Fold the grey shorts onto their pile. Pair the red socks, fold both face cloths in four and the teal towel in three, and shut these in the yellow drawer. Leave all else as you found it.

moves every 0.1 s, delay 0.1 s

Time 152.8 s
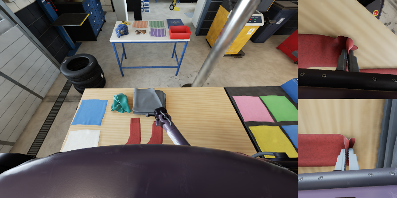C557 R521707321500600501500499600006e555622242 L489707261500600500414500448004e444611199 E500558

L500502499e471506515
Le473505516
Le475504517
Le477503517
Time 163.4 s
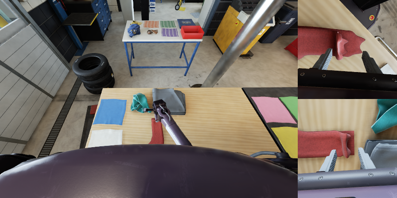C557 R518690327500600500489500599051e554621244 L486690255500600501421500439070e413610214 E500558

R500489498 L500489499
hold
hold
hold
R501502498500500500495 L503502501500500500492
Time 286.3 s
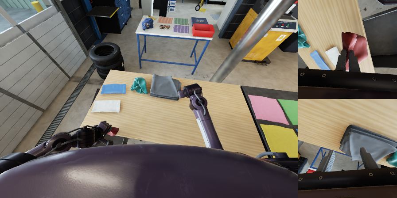C557 R567652357514586549404523486060e576620242 L440656291508591540445538425006e380568208 E500558

L485507479500500501500e549517434
L487509480e562523439
L491511484499500501500e557523458
L496514491497500501500e533519483
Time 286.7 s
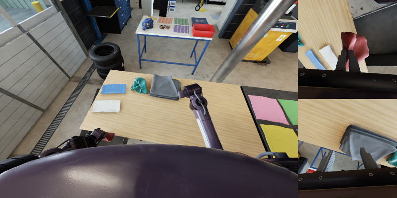C557 R567651358514586549404523486060e575620243 L432660283507591540445537425006e403576184 E500558

L498518497496500501500
L499522499495500501500
L499526498495500501500
L500529497495500501500
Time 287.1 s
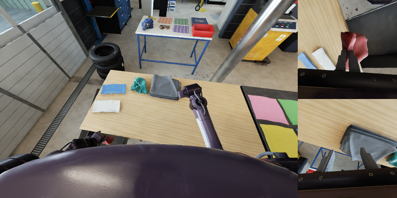C557 R567652358514586549404523486060e575619242 L432669282506594534444532423006e406583186 E500558

L501532497495500501500
L501536499495500501500
L501534500495500501500e501520517
L501527501496500501500e500515515
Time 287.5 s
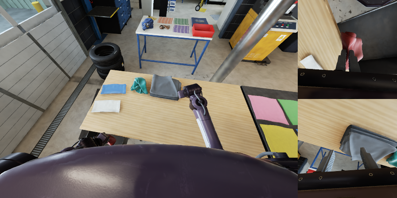C557 R567652358514586549404523486060e575620243 L432684282505596527444525421006e406592193 E500558

L500517500
hold
L501500498500500500500
hold
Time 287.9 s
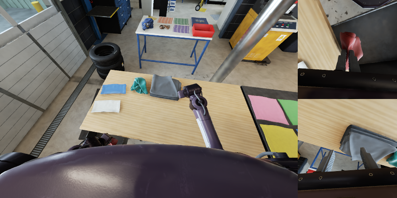C557 R567652357514586549404523486060e576619242 L432691282504597524444522420006e407594194 E500558

hold
L500499500
hold
hold
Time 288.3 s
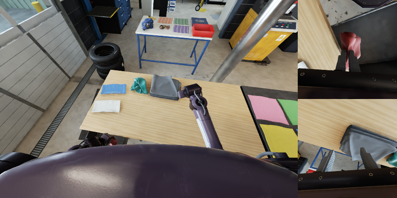C557 R567652358514586549404523486060e575619242 L432691282504597524444522420006e407594194 E500558

hold
hold
hold
hold
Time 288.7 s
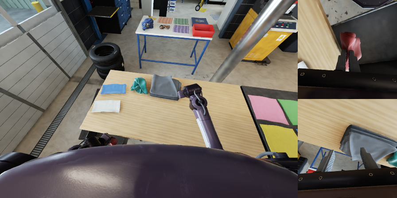C557 R567652358514586549404523486060e575619242 L432691282504597524444522420006e407594194 E500558

hold
hold
hold
hold
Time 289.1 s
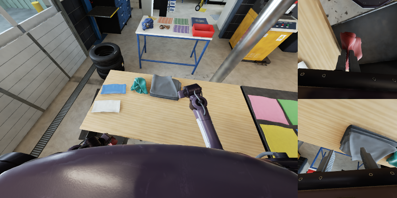C557 R567652358514586549404523486060e575619242 L432691282504597524444522420006e407594194 E500558

hold
hold
hold
hold
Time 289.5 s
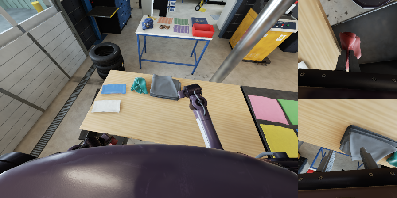C557 R567652358514586549404523486060e575619242 L432691282504597524444522420006e407594194 E500558

hold
hold
hold
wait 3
L501501500499499498500
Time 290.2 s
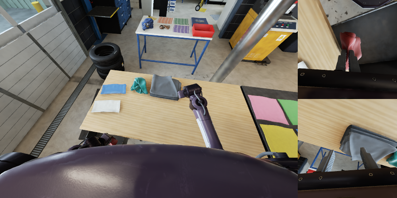C557 R567652358514586549404523486060e575619242 L432691282504597524444522420006e407594194 E500558

L501502501498497495500
L501504503498495493500
L501505504497494491500
L502505503497493490500
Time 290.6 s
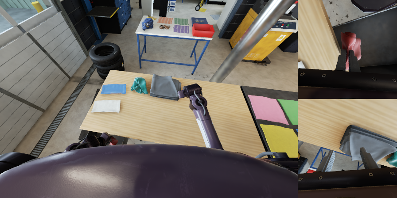C557 R567652358514586549404523486060e575619242 L432692283511597521450524417006e410598196 E500558

L501505504497493490500
L501506504497494490500
L501505504497494490500
L501505504497493490500
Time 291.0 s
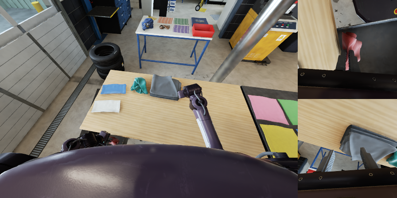C557 R567652357514586549404523486060e575619242 L433695285524595519463527411006e412603201 E500558

L501505504497493490500
L502505504497493490500
L501504504497494491500
L501503503497495493500
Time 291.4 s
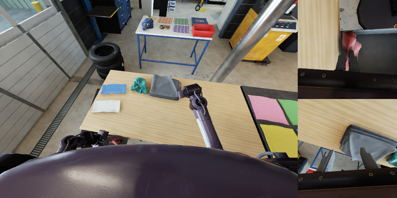C557 R567652357514586549404523486060e575619242 L433698288538591517478527406006e413607206 E500558

L501502502498496495500
L501501501499498497500
hold
hold
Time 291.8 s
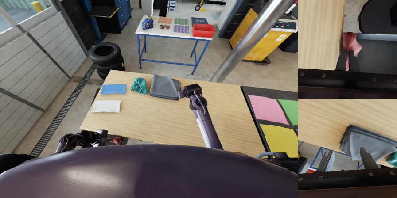C557 R567652357514586549404523486060e576619242 L433698288542589517483526405006e414608208 E500558

hold
hold
hold
hold
